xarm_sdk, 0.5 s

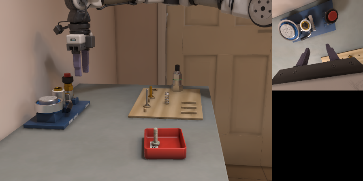R 823 33 150, 0 1 -100, -6 -100 -1, 54. Base. Camera 474 1038 360, 16 -95 -26, -99 -16 -2
arm.set_servo_cartesian([822.7, 33.3, 149.6, -179.6, 0.2, -3.4])
arm.set_gripper_position(421)
base.move(0.0, 0.0, 0.0)

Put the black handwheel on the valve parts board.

arm.set_servo_cartesian([898.1, -30.5, 153.8, -179.7, -0.2, -3.4])
